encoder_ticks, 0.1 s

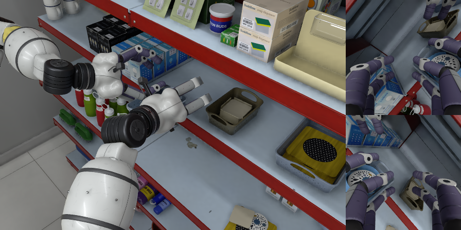R joints 122 22 -87 79 -93 42 -106, 914 77 1331, 70 64 -32, 64 -37 67, 60, tips 29 -43 235, 29 42 234, -29 42 234, -29 -41 234. L joints 150 26 -114 101 -110 79 -48, 829 232 1332, 91 27 -32, -2 -74 -67, 60, tips 29 43 235, 29 -43 235, -29 -43 234, -29 43 235. Torso joints 407. Camera 651 -707 1992, 19 72 -67, 97 -26 0
3434,2299,1061,2950,992,2529,842,60,29,-43,235,29,42,234,-29,42,234,-29,-41,234,3754,2346,752,3195,795,2951,1500,60,29,43,235,29,-43,235,-29,-43,234,-29,43,235,407

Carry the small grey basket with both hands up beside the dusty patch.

3415,2236,1055,2856,981,2500,833,59,29,-42,234,29,43,234,-29,43,234,-29,-47,235,3727,2351,727,3152,753,2905,1498,60,29,43,234,29,-42,234,-29,-43,234,-29,50,236,408
